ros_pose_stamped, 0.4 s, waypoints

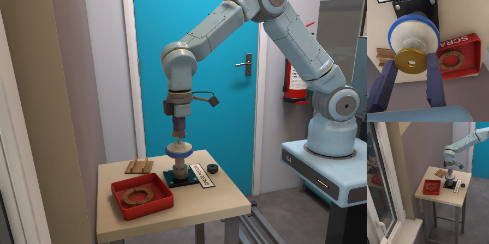R 602 60 152, 0 1 -100, -8 100 0, 41. Camera 774 805 442, -22 -92 -32, -97 25 -4
pose: {position: {x: 0.6015, y: 0.0596, z: 0.1524}, orientation: {x: -0.040, y: 0.999, z: 0.003, w: 0.002}}
gripper: {position: 0.0406}

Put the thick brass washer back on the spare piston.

pose: {position: {x: 0.6014, y: 0.0595, z: 0.1342}, orientation: {x: -0.040, y: 0.999, z: 0.002, w: 0.003}}
gripper: {position: 0.0327}
